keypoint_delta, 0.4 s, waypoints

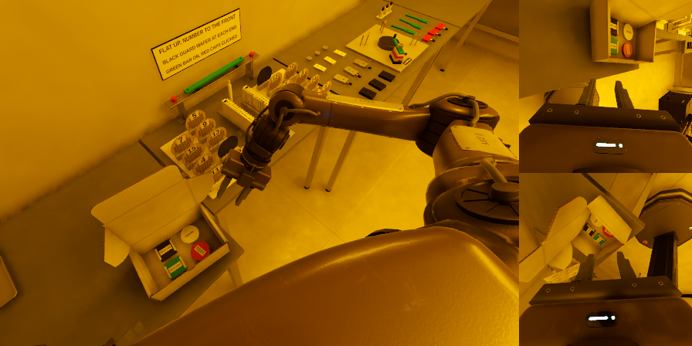R -77 582 312, -49 82 -31, 87 45 -18, 42. L -281 660 14, 25 75 61, 71 -57 41, 35. Base. Camera 798, 0 83 55, 100 0 0

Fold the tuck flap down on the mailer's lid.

R495463553476464483460440429 L518490547463524494503521455 B500500500
